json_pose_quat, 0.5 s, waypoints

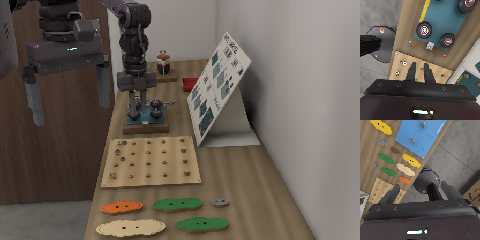R 373 -261 312, 0 -1 -100, -74 -68 0, 110. L 398 285 92, 0 1 -100, 93 37 0, 20. Base. Camera 589 -913 571, -5 92 -39, 100 4 -2
{"right": {"position": [0.373, -0.261, 0.312], "rotation": [0.003, 0.916, -0.402, 0.000], "gripper": 0.110}, "left": {"position": [0.398, 0.285, 0.092], "rotation": [0.001, -0.559, -0.829, -0.003], "gripper": 0.020}, "base": [0.000, 0.000, 0.000]}

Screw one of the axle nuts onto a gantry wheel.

{"right": {"position": [0.373, -0.262, 0.312], "rotation": [0.002, 0.916, -0.402, 0.000]}, "left": {"position": [0.373, 0.145, 0.075], "rotation": [0.000, -0.422, -0.907, -0.001]}}
